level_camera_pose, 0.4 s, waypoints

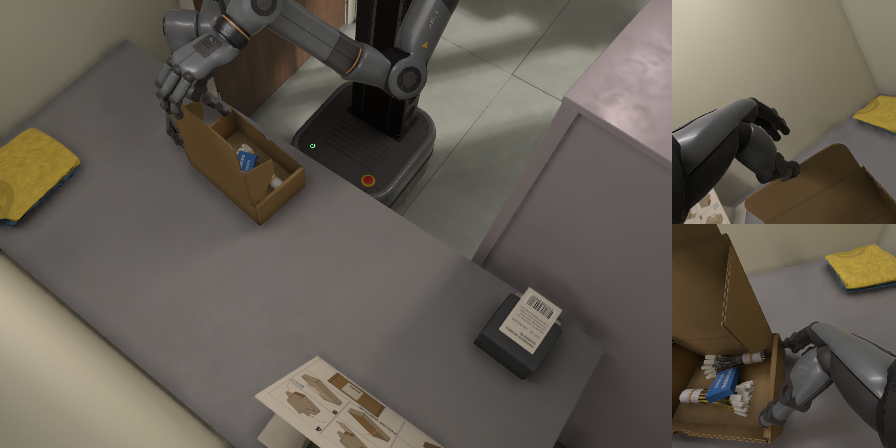R -292 1075 783, 56 72 -42, -79 30 -53, 96, tips 17 -14 121, 29 102 125, 6 107 125, -18 107 121. L -265 816 659, -35 90 -28, 63 44 64, 44, tips 17 -16 124, 26 -77 125, 6 -77 124, -15 -77 121. Base. Camera 1146, 1 89 45, 100 -1 0
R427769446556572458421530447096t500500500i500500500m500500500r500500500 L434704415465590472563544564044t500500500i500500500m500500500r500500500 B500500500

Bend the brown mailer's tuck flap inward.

R427771446554573458420528447088t489508501i500504498r500500499 L434709414466590473563544564041t500497500i500503500m500503500r500503500 B500500501
